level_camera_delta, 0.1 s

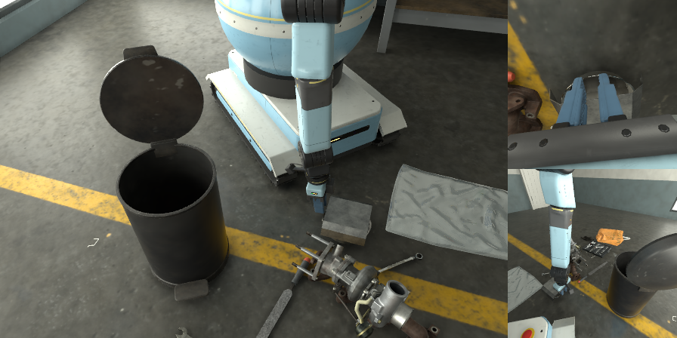R 161 951 760, 13 99 -4, 34 0 94, 20. Camera 1038, -4 72 70, 100 5 0

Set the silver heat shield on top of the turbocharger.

R509501496500500500500
